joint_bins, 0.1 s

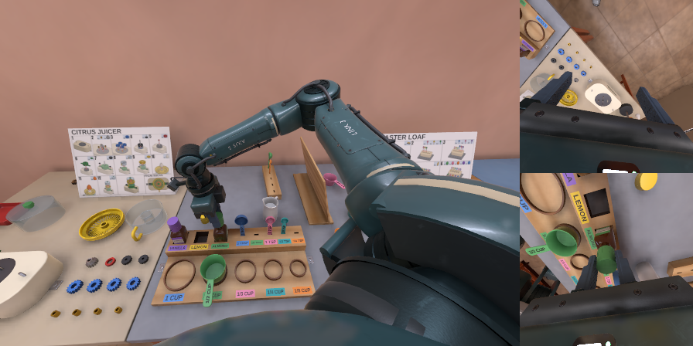R joints 103 35 -116 104 -82 77 12, 427 -164 142, -8 -10 -99, 80 -60 0, 30. L joints 126 60 -99 95 -69 111 -142, 420 332 401, -1 0 -100, 0 100 0, 110. Torso joints 484. Base. Head -40 38. Camera 96 -55 565, 61 -50 -61, -64 -77 0

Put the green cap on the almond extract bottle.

128 128 128 128 128 128 128 0 128 128 128 128 128 128 128 255 128 128 128 128 128 128
